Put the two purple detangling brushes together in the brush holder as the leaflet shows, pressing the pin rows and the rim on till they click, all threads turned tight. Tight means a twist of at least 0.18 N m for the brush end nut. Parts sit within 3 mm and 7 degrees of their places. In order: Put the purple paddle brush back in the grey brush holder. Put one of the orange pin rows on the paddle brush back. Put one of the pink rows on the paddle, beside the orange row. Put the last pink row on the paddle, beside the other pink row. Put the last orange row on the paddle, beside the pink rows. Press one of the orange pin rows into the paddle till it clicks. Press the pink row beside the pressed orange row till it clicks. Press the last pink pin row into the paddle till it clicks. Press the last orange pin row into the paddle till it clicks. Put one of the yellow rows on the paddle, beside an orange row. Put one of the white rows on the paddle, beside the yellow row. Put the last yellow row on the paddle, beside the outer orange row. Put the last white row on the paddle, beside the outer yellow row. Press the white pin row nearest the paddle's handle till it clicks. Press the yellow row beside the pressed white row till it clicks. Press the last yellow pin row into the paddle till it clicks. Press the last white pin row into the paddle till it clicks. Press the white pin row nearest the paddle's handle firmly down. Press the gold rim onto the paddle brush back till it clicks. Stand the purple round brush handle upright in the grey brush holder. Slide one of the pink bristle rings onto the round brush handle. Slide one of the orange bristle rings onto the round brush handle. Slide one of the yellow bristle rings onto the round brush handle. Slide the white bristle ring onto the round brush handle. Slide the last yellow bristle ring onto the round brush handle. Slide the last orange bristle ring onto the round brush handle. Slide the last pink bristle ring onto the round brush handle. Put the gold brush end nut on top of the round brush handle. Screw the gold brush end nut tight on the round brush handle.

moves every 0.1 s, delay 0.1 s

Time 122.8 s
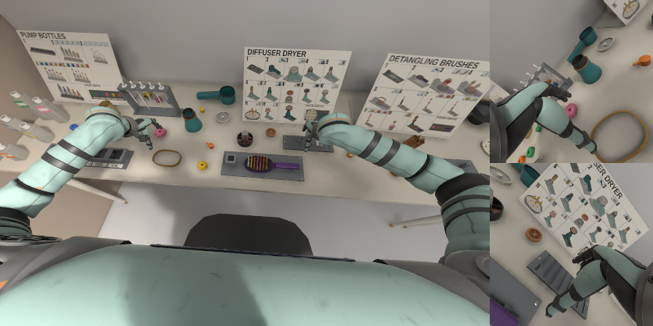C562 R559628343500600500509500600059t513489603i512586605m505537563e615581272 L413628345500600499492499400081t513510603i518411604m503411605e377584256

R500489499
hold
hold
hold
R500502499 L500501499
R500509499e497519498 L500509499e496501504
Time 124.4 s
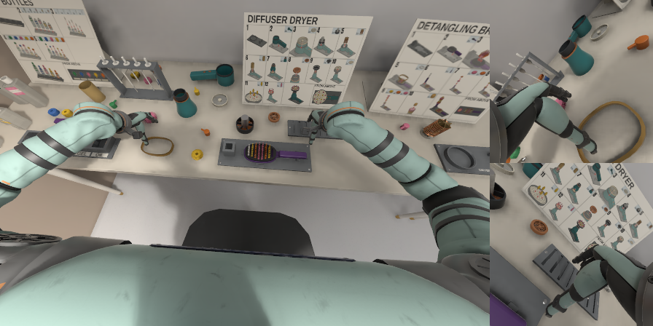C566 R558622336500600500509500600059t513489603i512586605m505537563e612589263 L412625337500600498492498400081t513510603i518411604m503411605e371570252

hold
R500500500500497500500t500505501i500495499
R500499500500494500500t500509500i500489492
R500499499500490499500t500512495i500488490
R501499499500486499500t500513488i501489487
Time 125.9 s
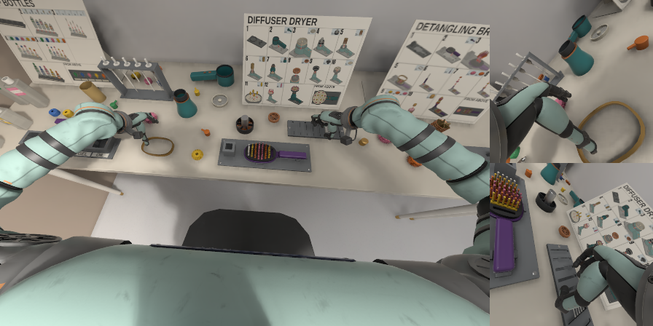C566 R568623335501600501442500582026t513513591i513566592m505537563e624575257 L412625337500600498492498400081t513510603i518411604m503411605e371571252

R514499498500482500500
R514498498500482500500
R514498498500482500500
R513499498500482500500
R513499499500482500500
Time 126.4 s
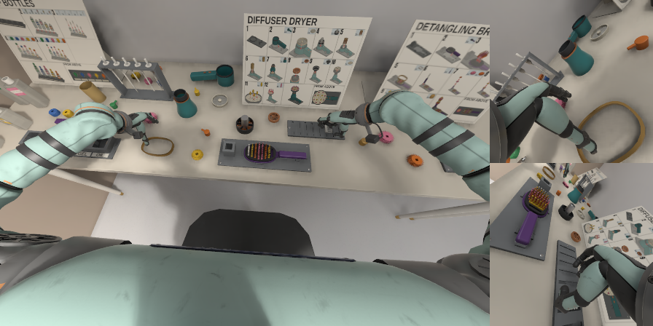C566 R575623335500600500418500557026t513513591i513566592m506537563e625572257 L412625337500600498492498400081t513510603i518411604m503411605e371571252

R513499501500482500500
R511502508500482500500
R509504516500483500500
R506507525500484499500
R504508531500484499500
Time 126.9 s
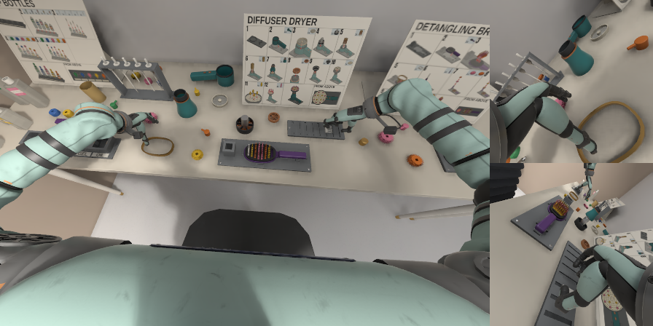C566 R582624339499600501404499526026t513513591i513566592m506537563e621574264 L412625337500600498492498400081t513510603i518411604m503411605e371571252

R502506526500488499500
R500503517500493499500
R500500507500497499500
hold
R501498499501500499500
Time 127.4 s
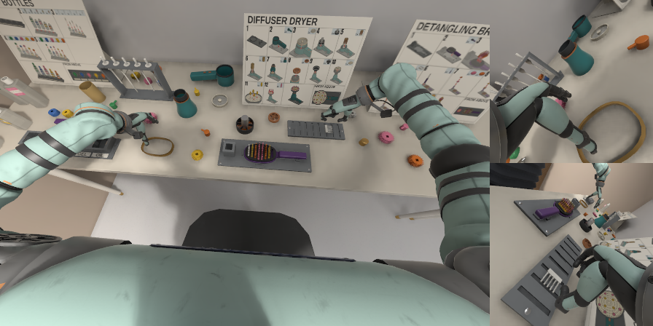C566 R583628350499600500400499507026t513513591i513566592m506537563e609574279 L412625337500600498492498400081t513510603i518411604m503411605e371571252

R501499499
hold
hold
hold
hold
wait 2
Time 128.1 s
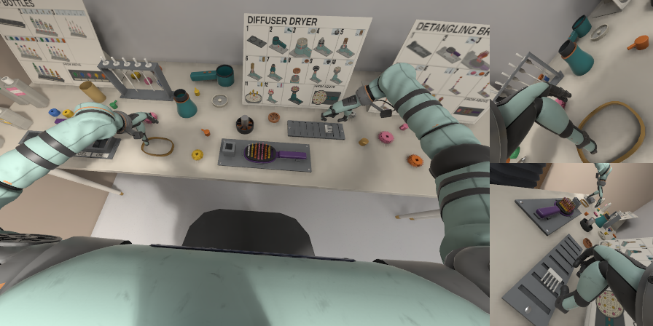C566 R583628350500600500400500507026t513513591i513566592m506537563e609574279 L412625337500600498492498400081t513510603i518411604m503411605e371571252

R501503497
R501508494500501500500
R501513492500502500500
R502516492
R502515494500501500500
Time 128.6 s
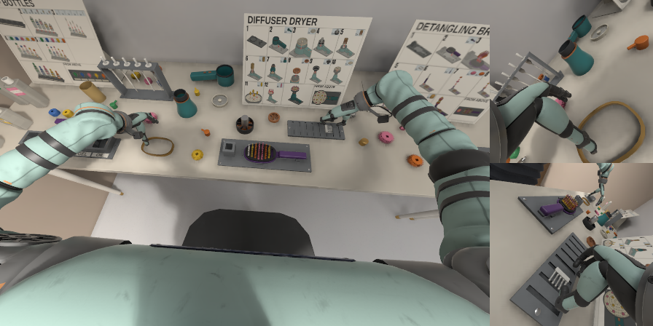C566 R584633348500600500400500509026t513513591i513566592m506537563e609576277 L412625337500600498492498400081t513510603i518411604m503411605e371571252

R501511497
R500506499
R500503499
R500501499
hold
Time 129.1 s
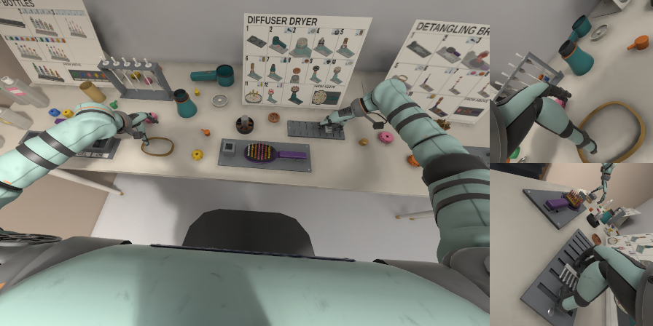C566 R584638347500600500400500510026t513513591i513566591m506537563e608579277 L412625337500600498492498400081t513510603i518411604m503411605e371571252

hold
Rt501505499i501495500
hold
hold
Rt500502500i500495500
Ri500495500
